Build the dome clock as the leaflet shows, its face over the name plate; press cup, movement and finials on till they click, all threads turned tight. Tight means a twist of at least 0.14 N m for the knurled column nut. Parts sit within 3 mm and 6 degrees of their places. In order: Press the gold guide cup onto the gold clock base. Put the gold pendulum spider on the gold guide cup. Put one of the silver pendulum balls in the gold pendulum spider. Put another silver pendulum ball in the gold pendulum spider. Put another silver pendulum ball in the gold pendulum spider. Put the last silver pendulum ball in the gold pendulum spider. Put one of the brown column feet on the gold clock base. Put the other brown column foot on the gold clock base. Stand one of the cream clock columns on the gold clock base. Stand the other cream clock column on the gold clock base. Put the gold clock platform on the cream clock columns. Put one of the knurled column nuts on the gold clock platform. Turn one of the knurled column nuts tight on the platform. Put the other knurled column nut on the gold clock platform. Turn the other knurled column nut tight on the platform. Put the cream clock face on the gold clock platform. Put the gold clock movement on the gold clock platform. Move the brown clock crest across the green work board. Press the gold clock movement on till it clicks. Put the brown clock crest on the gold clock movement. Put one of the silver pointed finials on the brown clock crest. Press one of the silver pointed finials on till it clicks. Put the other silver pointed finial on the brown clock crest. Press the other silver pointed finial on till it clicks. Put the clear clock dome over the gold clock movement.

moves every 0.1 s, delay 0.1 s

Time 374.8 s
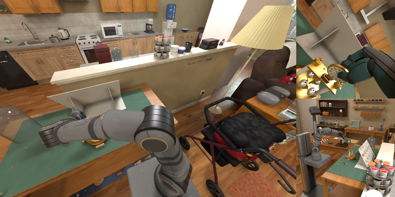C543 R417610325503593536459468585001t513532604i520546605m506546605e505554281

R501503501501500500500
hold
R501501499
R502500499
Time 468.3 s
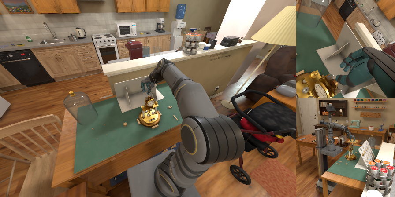C543 R498596368498600500430499572018t513524604i520554605m505554605e531549274

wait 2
R500497501
R500491501e501492500
R500482501e501483500
R500473501e501475500
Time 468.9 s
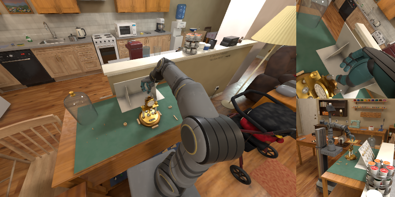C543 R498595368498600500430499571018t513524604i520554605m505554605e531549274

R500469501e500472500
R500470500e500472500
R500477500e500473500
hold
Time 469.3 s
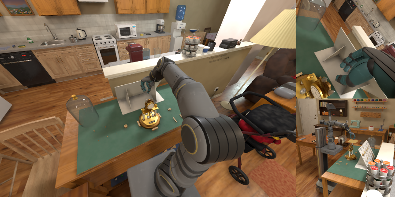C543 R498594368498600500430499571018t513524604i520554605m505554605e531549274

hold
hold
hold
hold
B500505500
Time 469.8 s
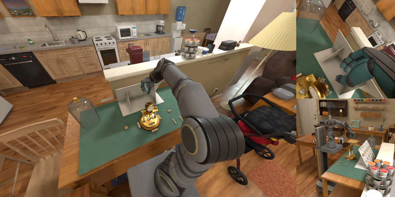C543 R498595367498600500430499571018t513524604i520554605m505554605e531549274

B501518500
B501534500
B501548500
B501557500
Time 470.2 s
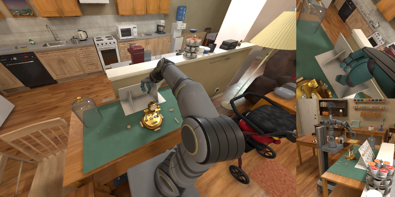C543 R498595367498600500430499571018t513524604i520554605m505554605e533550274

B502561500
R500500501 B502559500
B502550500
B501537500
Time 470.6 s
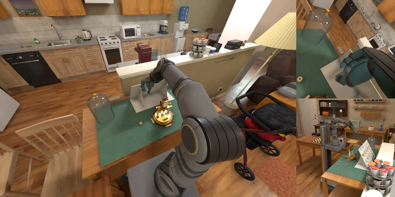C543 R498595367499600500430499571018t513524604i520554605m505554605e534549275

B500521500
hold
hold
hold
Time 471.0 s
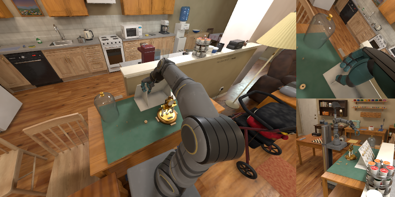C543 R498595368498600500430499572018t513524604i520554605m505554605e532549274

hold
hold
hold
R499500501t500499500i500501500m500501500
R490500503t500494500i500506500m500506500
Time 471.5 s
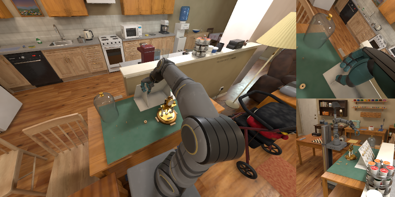C543 R498595367498600500430499571018t513524604i520554605m505555605e531549274

R478499505500501500500t500490500i500510500m500510500
R460498508501502501500
R444498511501504501500
R432498513502505501500
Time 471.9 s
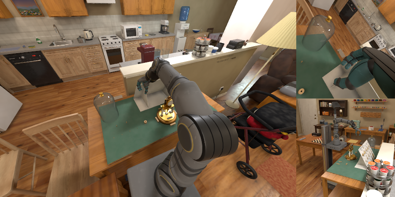C543 R491595369498600500431499572036t513515604i520564605m505564605e529549275

R426498514502506502500
R423498514503507502500
R423498514503507502500
R422498514504508502500
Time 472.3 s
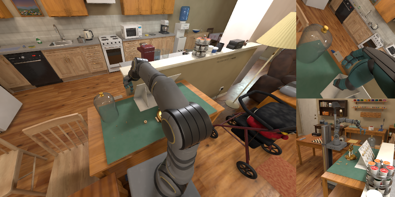C543 R468594373497600502436496577038t513514604i520565605m505565605e521550281

R423498514504508502500
R422500514504507502500
R423502514503507502500
R426510514503506502500
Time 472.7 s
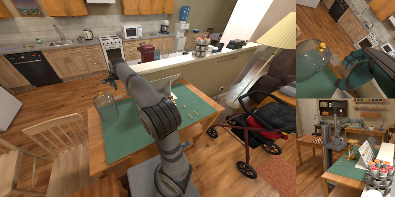C543 R444594377496600506442493581038t513514604i520565605m505565605e509554289

R432517513503505502500
R449524510502504502500
R467526507
R484520503501501501500
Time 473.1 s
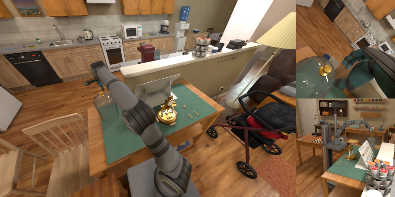C543 R424599381495600508447491584038t513514604i520565605m505565605e494564297

hold
hold
R501500501
hold
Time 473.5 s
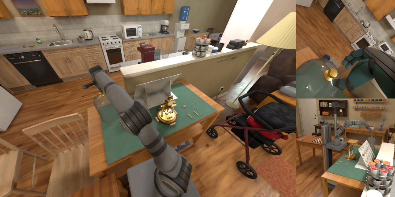C543 R421603381495599509448489584038t513514604i520565605m505565605e491566298

hold
R499505501
R497510500
R496516500
R496518500t500503500i500498500m500497500
R497516500t500505500i500496500m500495500
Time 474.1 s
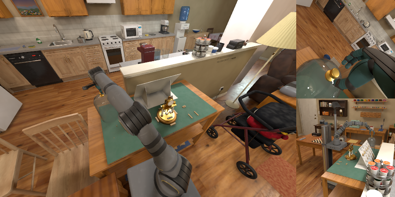C543 R420605381495599509448490585038t513514604i520565605m505565605e490567298

R499512500i500496500
R500508500t500503500i500499500m500499500
Rt501509498i500496499m500496498
Rt500502500i500499500m500498500
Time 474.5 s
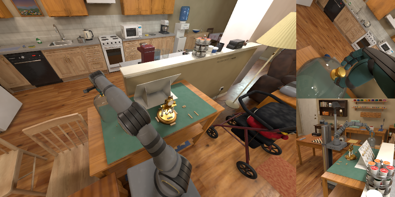C543 R419610381495599509448490585030t513519604i520561605m505560605e490567298

Rt500507499i500496500m500496499
Rt500497501m500497501
Ri500496500m500496500
Ri500496500m500496500
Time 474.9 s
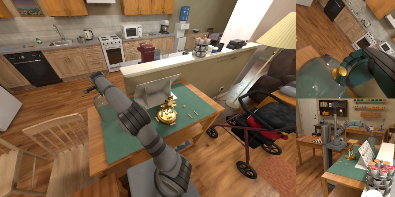C543 R419610381495599509448490584022t513523604i520557605m505556605e490567298

Rm500496500
Ri500496500m500496500
Rt500506499i500499500m500499500
Rt501513497i499497499m500497498
R501499500t501515496i499496498m500496497
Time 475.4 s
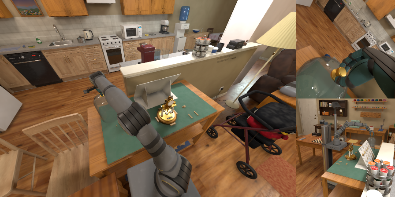C543 R419610381495599509448489584020t513521604i520554605m505553605e490567298

R501497500t501512497i499494498m500494497
R501493500t501513497i499493498m500493498
R502487500
R504480499t501515496i499492498m499492497
R509471498500501500500t501517494i499491497m499492496
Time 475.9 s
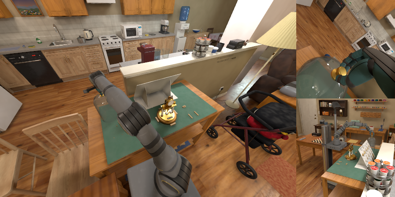C543 R419609381495599509448490584017t513523604i520554605m505552605e490567297

R513463497500502500500t501518494m500491496
R520456495500503500500t501519494i499490497m500491496
R526451493500504500500
R533447490500505500500
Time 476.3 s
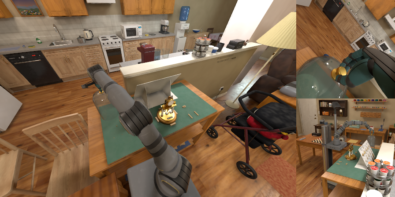C543 R422600380495599509449490585017t513523604i520553605m505552605e492565297

R540445488500506500500
R546446486500507500500
R552448485500508500500
R556451484500509500500
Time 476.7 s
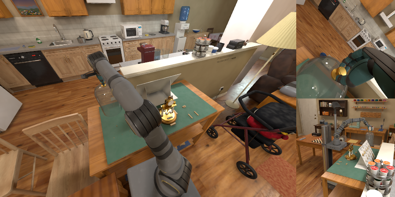C543 R433584377495599510454489588017t513523604i520553605m505552605e499559292

R560454483499510500500
R561456483499510500500
R563458483499511500500
R564459485500511499500
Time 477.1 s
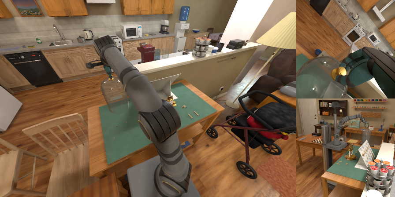C543 R450569372496599510463489592017t513523604i520553605m505552605e509553286

R565461486500511499500
R566463489500511499500
R567465491499511500500
R568468495499511500500
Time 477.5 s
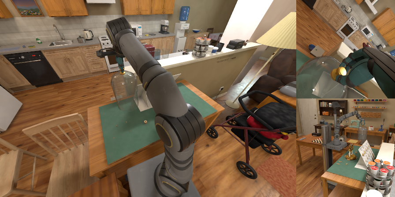C543 R470557368497599510474489596017t513523604i520553605m505552605e519550280

R570471499500511500500
R571475504500511499500
R571479508500511499500t503519494
R572484512500510499500
